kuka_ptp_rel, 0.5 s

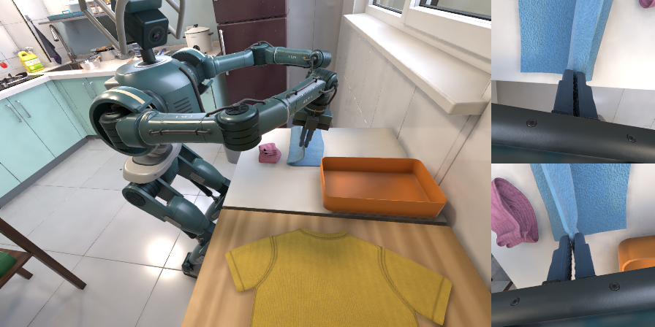R joints 92 8 -90 64 101 -97 -32, 503 -12 842, -20 0 -98, 98 -2 -20, 6. L joints 91 37 -88 77 -75 94 -51, 510 190 841, -20 -17 -97, -98 5 19, 3. Torso joints 255. Base. Camera 479 -653 1269, -22 75 -62, 97 19 -12

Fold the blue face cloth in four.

R: PTP_REL {A1 -4.46, A2 -7.31, A3 -0.92, A4 -18.41, A5 -1.38, A6 -0.46, A7 -10.82}
R: GRIP(7.3)
L: PTP_REL {A1 -3.91, A2 -8.93, A3 -1.40, A4 -18.02, A5 -0.45, A6 1.41, A7 -10.53}
L: GRIP(0.0)
